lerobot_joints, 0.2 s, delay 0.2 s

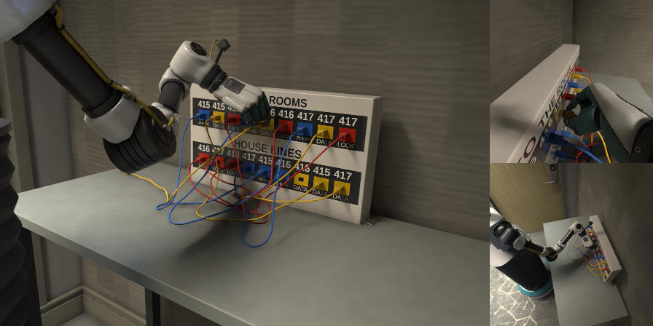R joints 23 29 88 -27 -104 121, 446 -568 1064, 42 -42 -81, -63 -77 8, 2, tips 14 35 124, 19 59 126, 6 45 62, -10 43 56, -22 42 51. Torso joints 438. Base. Camera -527 -507 1219, 97 -2 -26, -2 -100 3
{"j1.pos": 22.6, "j2.pos": 29.1, "j3.pos": 87.9, "j4.pos": -26.9, "j5.pos": -103.9, "j6.pos": 121.3, "grip.pos": 2, "thumb_x.pos": 14.4, "thumb_y.pos": 35.4, "thumb_z.pos": 123.9, "index_x.pos": 18.8, "index_y.pos": 59.3, "index_z.pos": 126.2, "middle_x.pos": 6.5, "middle_y.pos": 45.0, "middle_z.pos": 62.1, "ring_x.pos": -9.9, "ring_y.pos": 43.2, "ring_z.pos": 55.5, "little_x.pos": -21.7, "little_y.pos": 41.7, "little_z.pos": 51.0, "t1.pos": 438.5, "forward.pos": 0.0, "left.pos": 0.0, "turn_left.pos": 0.0}

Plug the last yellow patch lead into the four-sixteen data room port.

{"j1.pos": 23.5, "j2.pos": 28.9, "j3.pos": 86.2, "j4.pos": -27.1, "j5.pos": -102.4, "j6.pos": 121.2, "grip.pos": 0, "thumb_x.pos": 19.9, "thumb_y.pos": 53.5, "thumb_z.pos": 117.8, "index_x.pos": 19.6, "index_y.pos": 36.7, "index_z.pos": 116.8, "middle_x.pos": 6.4, "middle_y.pos": 45.0, "middle_z.pos": 62.9, "ring_x.pos": -10.1, "ring_y.pos": 42.8, "ring_z.pos": 56.0, "little_x.pos": -21.2, "little_y.pos": 41.2, "little_z.pos": 51.7, "t1.pos": 438.5, "forward.pos": 0.2, "left.pos": -0.1, "turn_left.pos": 0.0}
